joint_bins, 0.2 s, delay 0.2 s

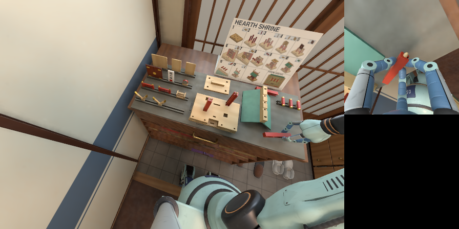R joints 39 27 109 17 47 113, 341 -251 53, -3 19 -98, -97 -25 -2, 18, tips 0 -21 146, 12 9 144, -12 9 144. Torso joints 276. Base. Camera 30 228 641, 40 12 -91, 30 -95 0

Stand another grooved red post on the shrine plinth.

128 127 124 138 148 84 6 128 128 128 128 128 128 128 128 128 128 128 128 128
